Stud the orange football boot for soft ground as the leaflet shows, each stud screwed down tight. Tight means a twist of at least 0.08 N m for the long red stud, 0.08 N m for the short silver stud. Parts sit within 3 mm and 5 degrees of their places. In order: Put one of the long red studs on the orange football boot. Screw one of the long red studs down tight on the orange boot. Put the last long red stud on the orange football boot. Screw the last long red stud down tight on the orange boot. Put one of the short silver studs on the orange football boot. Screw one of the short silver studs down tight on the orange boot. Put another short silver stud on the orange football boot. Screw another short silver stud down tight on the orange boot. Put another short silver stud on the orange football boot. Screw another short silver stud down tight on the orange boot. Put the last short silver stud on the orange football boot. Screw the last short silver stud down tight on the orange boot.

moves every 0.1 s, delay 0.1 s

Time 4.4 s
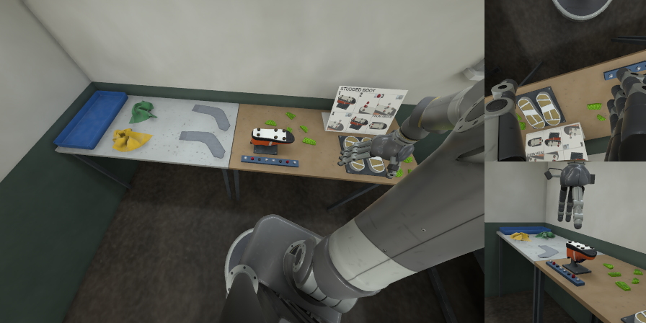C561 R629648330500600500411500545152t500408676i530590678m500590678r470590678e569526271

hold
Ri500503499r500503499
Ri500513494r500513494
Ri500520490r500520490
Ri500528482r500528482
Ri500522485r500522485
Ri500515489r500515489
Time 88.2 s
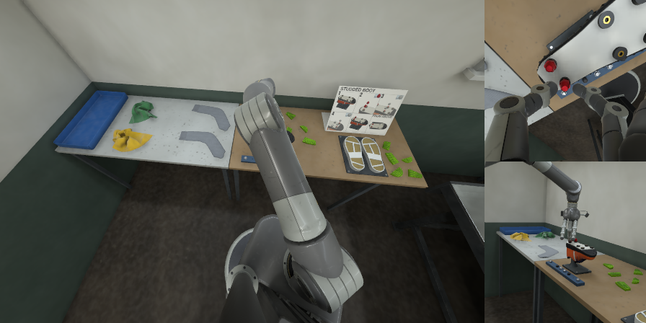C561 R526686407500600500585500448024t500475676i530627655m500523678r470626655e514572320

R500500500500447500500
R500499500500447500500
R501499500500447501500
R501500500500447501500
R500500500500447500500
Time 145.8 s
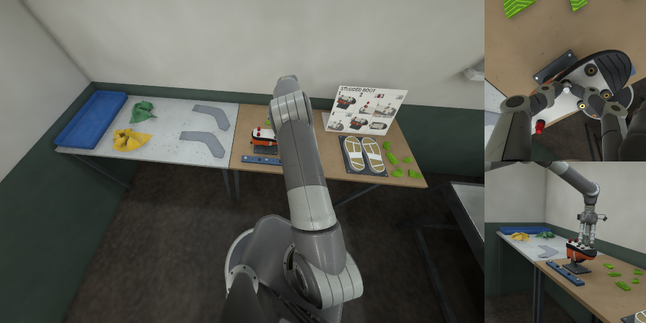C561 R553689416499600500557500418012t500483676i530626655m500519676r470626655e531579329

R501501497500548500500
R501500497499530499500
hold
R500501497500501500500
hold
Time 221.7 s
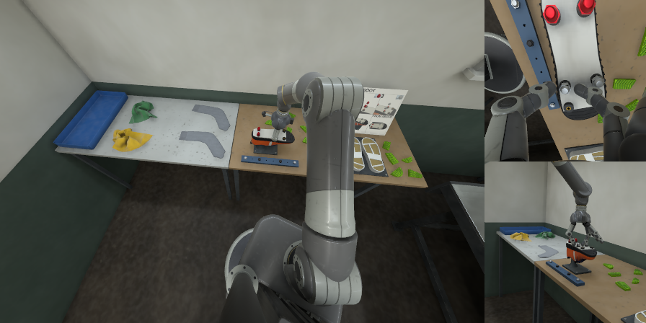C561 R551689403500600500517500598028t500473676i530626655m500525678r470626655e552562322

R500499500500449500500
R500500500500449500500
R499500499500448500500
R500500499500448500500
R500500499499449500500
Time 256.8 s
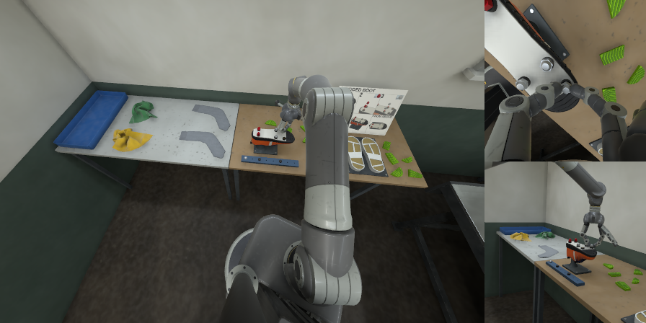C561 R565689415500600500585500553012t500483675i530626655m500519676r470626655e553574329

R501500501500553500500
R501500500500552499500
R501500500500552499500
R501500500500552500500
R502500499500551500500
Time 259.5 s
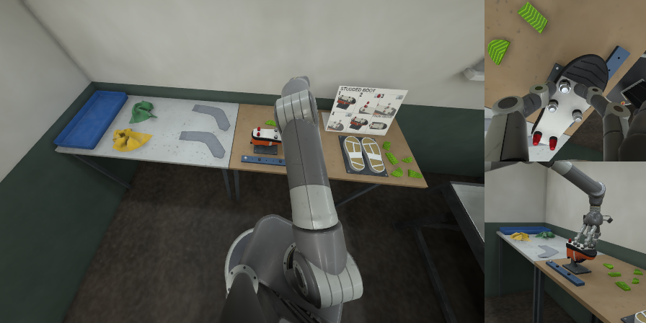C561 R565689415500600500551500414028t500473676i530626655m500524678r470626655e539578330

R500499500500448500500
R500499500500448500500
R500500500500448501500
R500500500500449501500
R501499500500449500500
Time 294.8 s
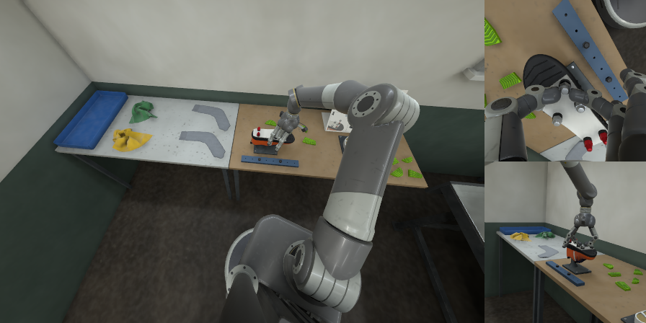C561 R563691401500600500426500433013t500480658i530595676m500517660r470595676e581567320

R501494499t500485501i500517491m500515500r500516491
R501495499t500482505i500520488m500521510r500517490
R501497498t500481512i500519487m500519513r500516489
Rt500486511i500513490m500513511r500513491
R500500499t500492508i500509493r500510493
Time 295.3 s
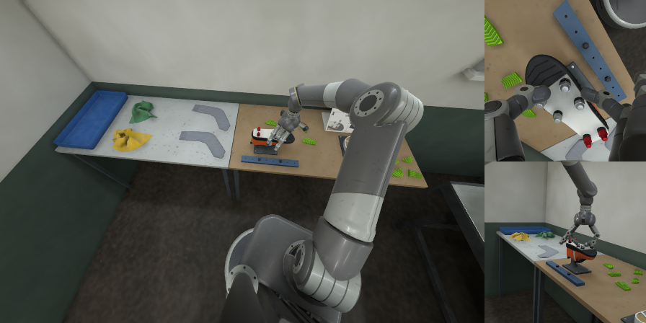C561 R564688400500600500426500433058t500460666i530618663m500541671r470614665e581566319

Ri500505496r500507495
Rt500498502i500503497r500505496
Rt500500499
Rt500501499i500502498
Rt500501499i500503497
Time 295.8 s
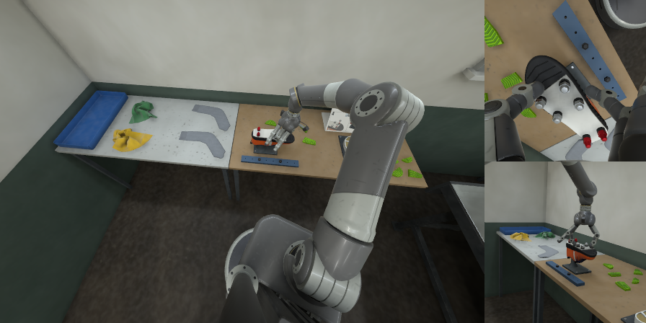C561 R563688400500600500426500433067t500453672i530621660m500544673r470624657e581566319

Rt500504504i500503497m500496502r500502498
Rt500503504i500503497
Rt500505503
Rt500508502i500503497m500496502
Rt500510501m500496502
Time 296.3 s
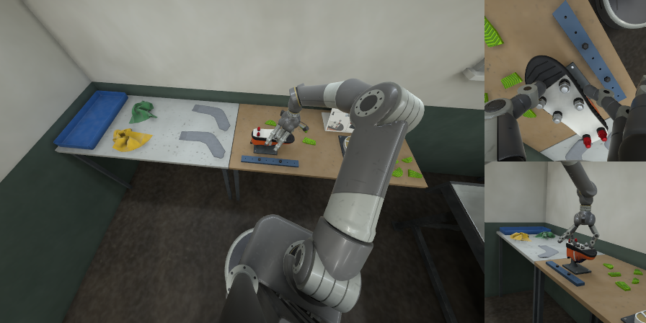C561 R563689400500600500426500433060t500457675i530620661m500540675r470626655e581566319

Rt500510500m500495501
Rt500511500i500503497m500494500
Rt500511500m500493500
Rt500511499i500504497m500493500
Rt500511499i500504497m500493500
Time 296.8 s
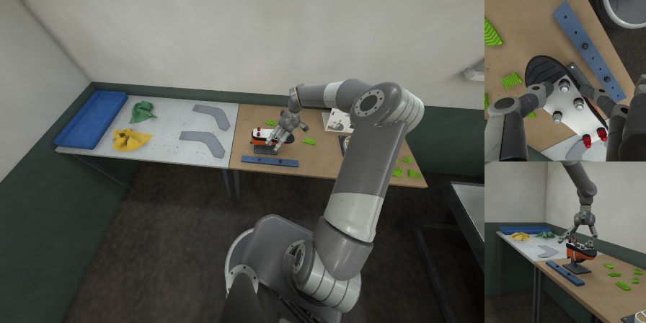C561 R563689400500600500426500433037t500472676i530618663m500532677r470626655e581566319

Rt500511498m500493499
Rt500511498i500503497m500493499
Rt500511498i500503497m500493499
Rt500510498m500493499
Rt500510498m500494499
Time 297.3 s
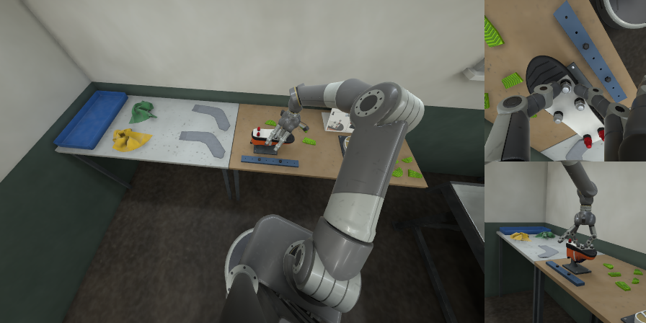C561 R564688400500600501426501433017t500482675i530621660m500522676r470626655e581566319

R498500498499504500500t500511498m500494499
R498500498499522500500t500511497m500493499
R497501498500542501500
R497501498500552501500
R497501498500553500500
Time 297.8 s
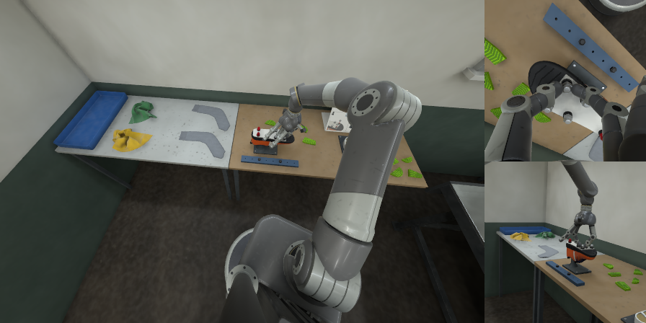C561 R564688400500600500404500470013t500484676i530621660m500520676r470626655e577564319

R496501499500552500500
R496501500500552500500
R497501500500553501500
R497501501500553501500
R497501501500552500500
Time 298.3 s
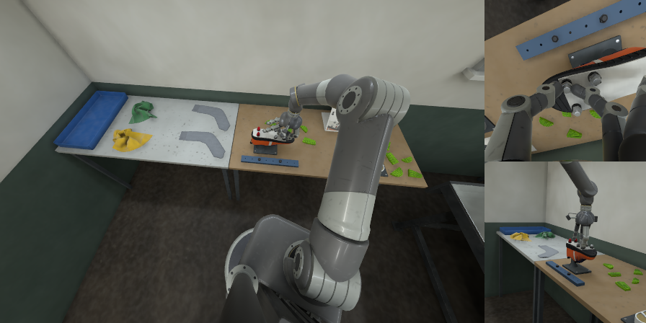C561 R564688400500600500425500566013t500484676i530621660m500520676r470626655e568562320

R497501502500552500500
R498501502500552500500
R498501502501552500500
R499501503501553500500
R500501503500553500500
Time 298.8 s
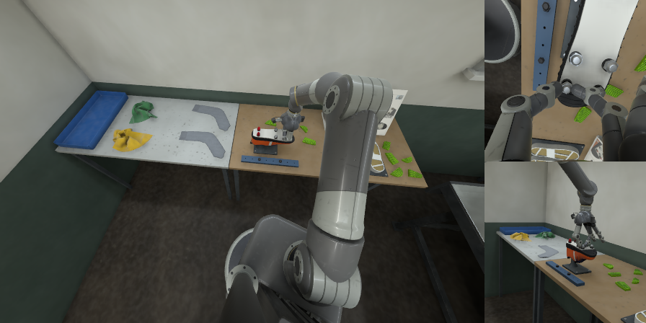C560 R564688400500600500516500599013t500484676i530621660m500520676r470626655e559561321

R500501503500552500500
R501501502501552500500
R501501502501552499500
R502501502500552499500
R502501501500553500500
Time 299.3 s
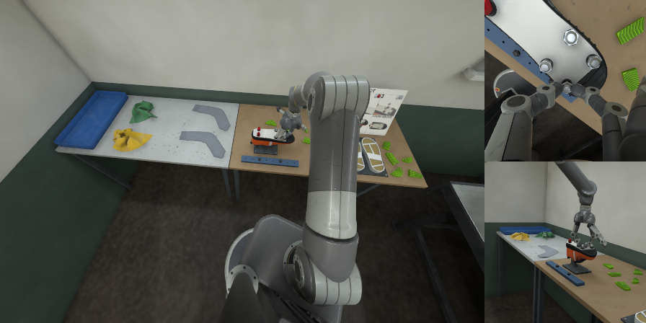C561 R563688400500600500592500539013t500484676i530621660m500520677r470626655e549561322

R503501500500553500500
R503501500500553499500
R503501499500553499500
R503501498500552500500e484505501
R502501498500552500500
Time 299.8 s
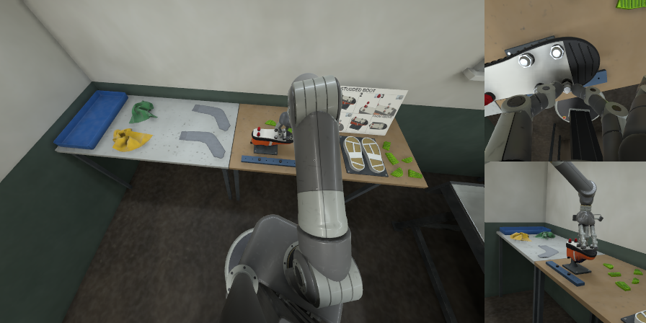C561 R563688400500600500582500442013t500484676i530621660m500520677r470626655e539564322

R502501498500553499500
R502501497499549499500
R501501497499530500500
R501501497500511500500
hold
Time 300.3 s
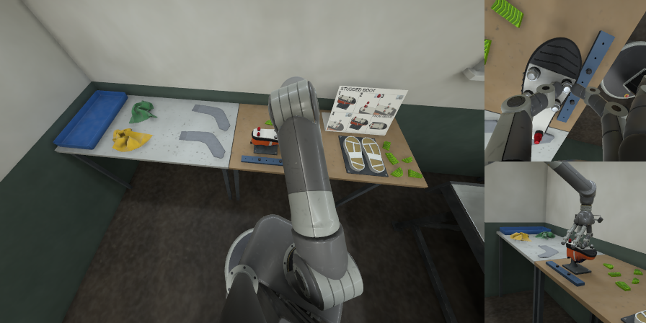C561 R564688400500600500519500402013t500484676i530621660m500520676r470626655e531567322

hold
Rt500493499m500505500
Rt500495498
Rt500495498m500504499
Rt500495498m500503500
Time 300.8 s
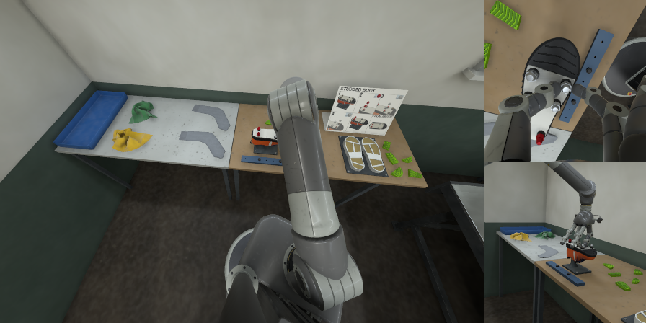C561 R564688400500600500518500402021t500479675i530621660m500523676r470626655e531567323

Rt500493498m500501500
Rt500491501m500500501
Rt500495502m500500501
Rt500499502m500500501
Rt500502501m500500501
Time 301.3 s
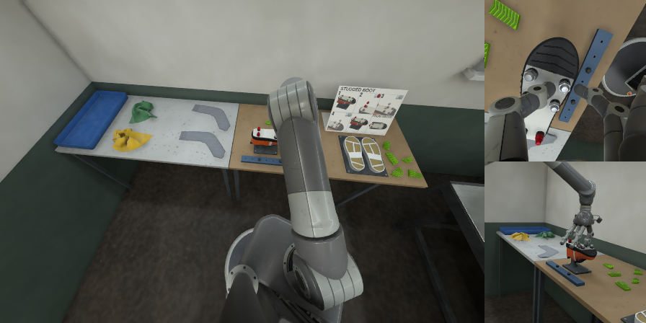C561 R564689400500600500518500402030t500472676i530621660m500525677r470626655e531567323

hold
hold
R500500500500477500500
R501500500500455500500
R502499500500448500500
R500500500500448500500
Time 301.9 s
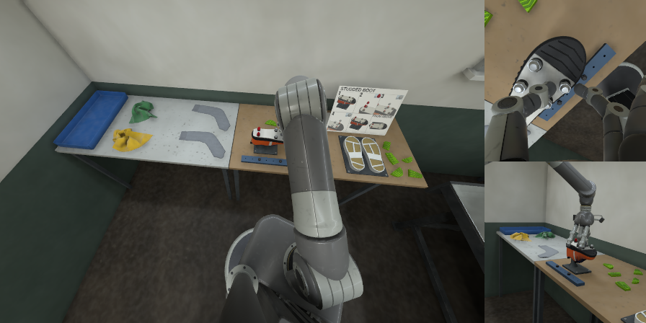C561 R564689400500600500567500426028t500473676i530621660m500525678r470626655e537564322

R499500500500449500500
R500499500500449500500
R501500500500448500500
R500500500500448500500
R500499501500448500500
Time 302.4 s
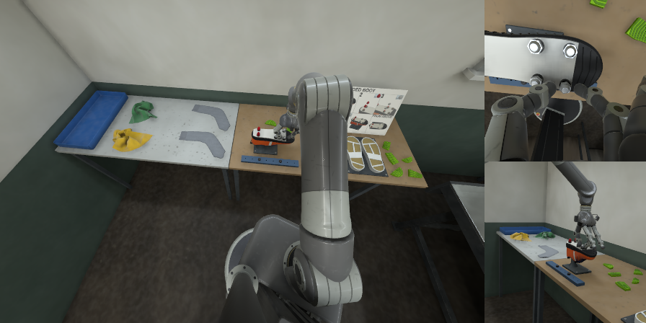C561 R564689400501600500598499517028t500473676i530621660m500525678r470626655e547561321

R500499500499449500500
R501500500499449500500
R500501500500448501500
R500500500500448501500
R500500499500449500500
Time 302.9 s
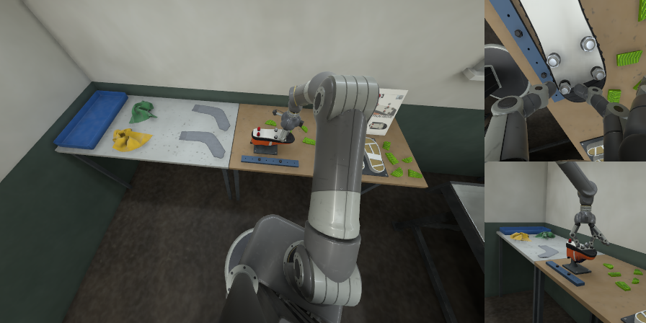C561 R564689400500600500537500593028t500473676i530621660m500525678r470626655e558561321

R500500500500449500500
R500500500500448500500
R500500500500448500500
R500500499499449500500
R500500499500449500500
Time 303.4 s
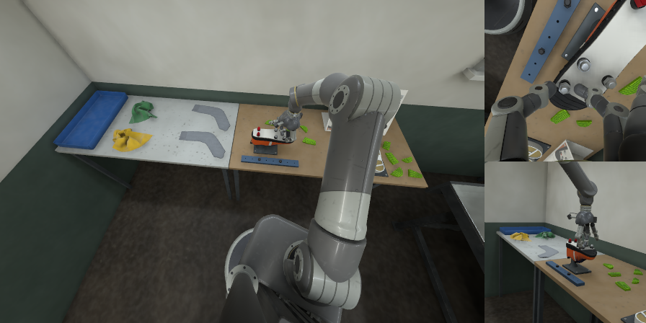C561 R564689400500600500441500581028t500473676i530621660m500525678r470626655e567562320

R500500500500449500500
R500500500500448500500
R500500500500448500500
R500500499500449500500
R500500499500449500500
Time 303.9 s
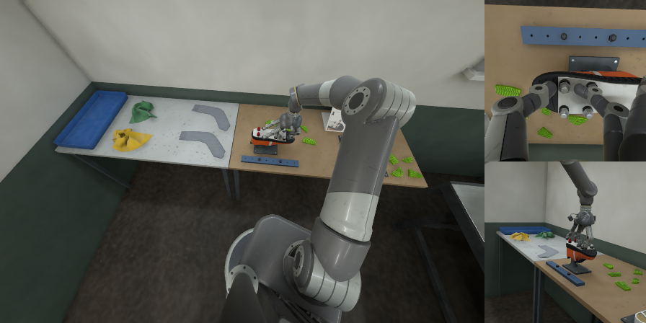C561 R563689400500600500400500493028t500473676i530621660m500524678r470626655e576564319

R500500500500448500500
R500500500500452500500
R500500500500471500500
R500500500500491500500
hold
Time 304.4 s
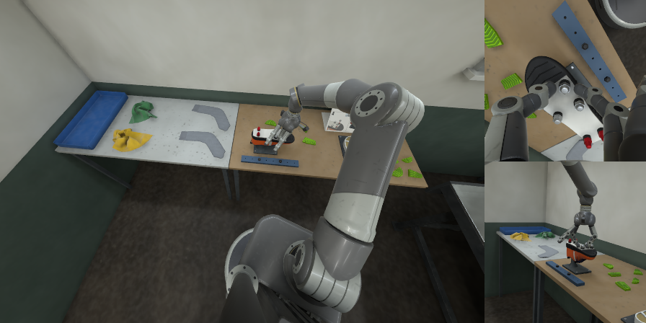C561 R564689400500600500426500432028t500473676i530621660m500524678r470626655e581566319

hold
Rt500507501m500496501
Rt500511498m500491497
Rt500512498m500491497
Rt500513497m500491497
Rt500513496m500492497
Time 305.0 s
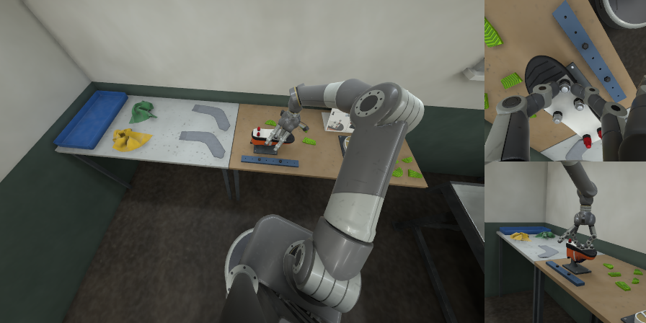C561 R564689400500600500426500433014t500480675i530621660m500518676r470626655e581566319

Rm500491496
Rm500490496
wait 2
R499500498500522500500
R498500498500545500500
R498500499500553500500
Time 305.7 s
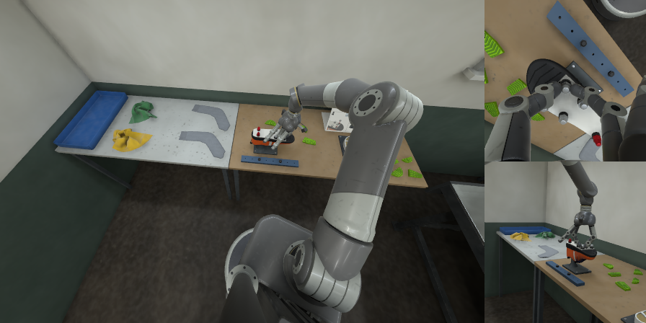C561 R564689400500600500408500461012t500482676i530621660m500518676r470626655e578565319

R498500499500553500500
R498500499500553501500
R498500500500553501500
R498500500500553500500
R498500500500553500500
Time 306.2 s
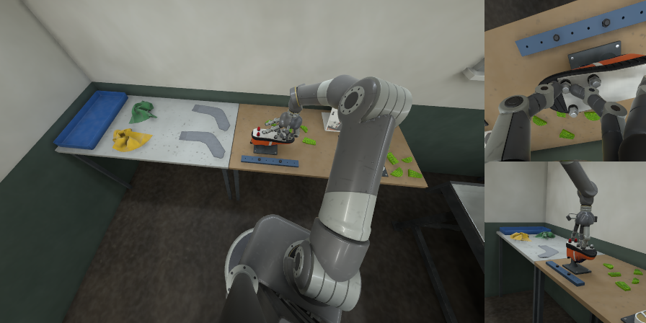C561 R564689400500600500419500558012t500482676i530621660m500518676r470626655e570562320

R498500500500553500500
R499500501500552500500
R499500501500552500500
R499499501500553500500
R499500501501553500500
